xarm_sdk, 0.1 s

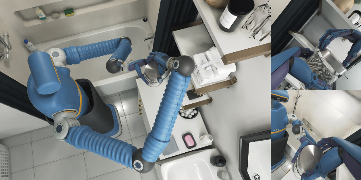R 587 -145 1529, -20 2 -98, -20 98 6, 98, tips 15 -12 142, 23 101 143, 6 103 142, -10 99 137. L 586 -135 1464, 54 -84 0, -84 -54 0, 103, tips 15 16 142, 23 -102 142, 5 -103 142, -10 -104 137. Camera 396 -534 2419, 7 34 -94, 96 -27 -2
right.set_servo_cartesian([587.3, -145.3, 1528.8, 176.6, -10.9, -167.9])
right.set_gripper_position(719)
right.move_thumb(14.7, -11.6, 142.3)
right.move_index(22.8, 100.6, 142.6)
right.move_middle(5.7, 102.6, 142.5)
right.move_ring(-10.5, 98.9, 137.0)
left.set_servo_cartesian([586.2, -135.3, 1463.6, -88.1, -89.8, -148.9])
left.set_gripper_position(756)
left.move_thumb(14.6, 15.5, 142.1)
left.move_index(22.6, -102.4, 142.5)
left.move_middle(5.5, -103.4, 141.9)
left.move_ring(-10.4, -104.1, 137.0)

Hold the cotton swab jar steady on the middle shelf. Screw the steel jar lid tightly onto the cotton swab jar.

right.set_servo_cartesian([586.6, -144.9, 1528.0, 176.0, -10.9, -167.8])
right.set_gripper_position(610)
right.move_thumb(16.0, 5.1, 144.4)
right.move_index(21.9, 90.5, 143.5)
right.move_middle(6.0, 96.5, 142.5)
right.move_ring(-10.3, 95.1, 137.1)
left.set_servo_cartesian([586.3, -134.7, 1464.3, -68.8, -89.9, -168.1])
left.set_gripper_position(644)
left.move_thumb(17.7, -28.5, 145.1)
left.move_index(21.6, -73.0, 142.3)
left.move_middle(5.9, -88.4, 142.0)
left.move_ring(-10.0, -98.6, 137.5)
